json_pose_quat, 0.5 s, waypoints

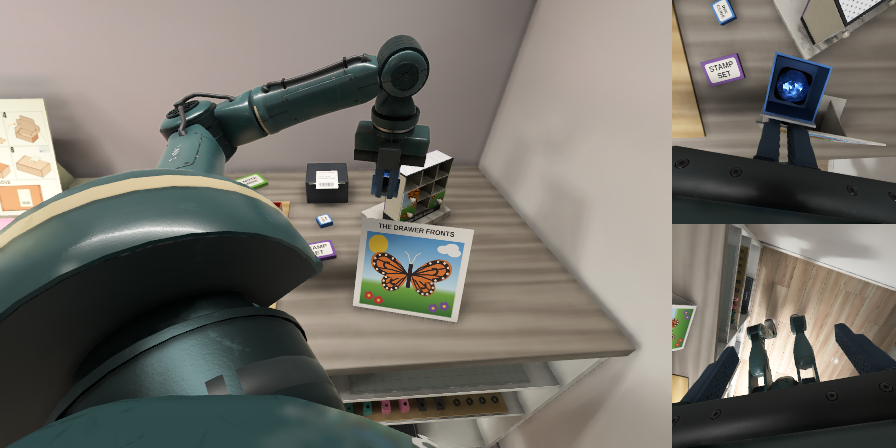R 403 -106 351, 0 0 -100, 0 -100 0, 110. L 394 392 209, 8 8 -99, 70 -71 -1, 10. Base. Head 57 40. Camera 76 71 505, 42 64 -65, 84 -55 0
{"right": {"position": [0.403, -0.106, 0.351], "rotation": [0.000, -1.000, 0.001, -0.001], "gripper": 0.110}, "left": {"position": [0.394, 0.392, 0.209], "rotation": [0.024, -0.923, -0.380, -0.051], "gripper": 0.010}, "base": [0.000, 0.000, 0.000], "head": [0.988, 0.705]}

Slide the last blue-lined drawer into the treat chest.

{"right": {"rotation": [0.000, -1.000, 0.001, 0.000]}, "left": {"position": [0.535, 0.354, 0.176], "rotation": [0.039, -0.775, -0.629, -0.041], "gripper": 0.000}, "head": [0.987, 0.705]}
